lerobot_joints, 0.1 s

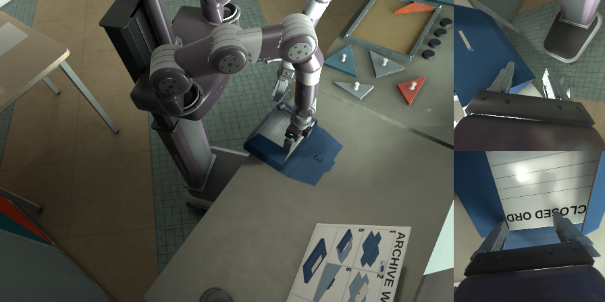R joints -22 74 1 100 14 8 27, 387 -49 37, -7 1 -100, 32 95 -2, 94. L joints 15 80 -2 119 -99 -31 90, 279 129 59, -19 -58 -79, -25 81 -54, 61. Torso joints 934. Base. Camera 421 -655 1029, -24 44 -87, 95 30 -11
{"right_j1.pos": -21.8, "right_j2.pos": 74.4, "right_j3.pos": 1.3, "right_j4.pos": 99.9, "right_j5.pos": 14.2, "right_j6.pos": 8.4, "right_j7.pos": 26.7, "right_grip.pos": 100, "left_j1.pos": 14.9, "left_j2.pos": 80.5, "left_j3.pos": -2.4, "left_j4.pos": 119.5, "left_j5.pos": -99.0, "left_j6.pos": -31.5, "left_j7.pos": 90.1, "left_grip.pos": 65, "t1.pos": 934.5, "forward.pos": 0.0, "left.pos": 0.0, "turn_left.pos": 0.0}

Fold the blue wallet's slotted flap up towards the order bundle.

{"right_j1.pos": -21.9, "right_j2.pos": 75.1, "right_j3.pos": 1.3, "right_j4.pos": 99.4, "right_j5.pos": 13.8, "right_j6.pos": 9.3, "right_j7.pos": 26.4, "right_grip.pos": 99, "left_j1.pos": 11.6, "left_j2.pos": 78.3, "left_j3.pos": -1.9, "left_j4.pos": 121.7, "left_j5.pos": -93.4, "left_j6.pos": -30.6, "left_j7.pos": 94.7, "left_grip.pos": 41, "t1.pos": 933.8, "forward.pos": -0.1, "left.pos": 0.2, "turn_left.pos": 0.0}
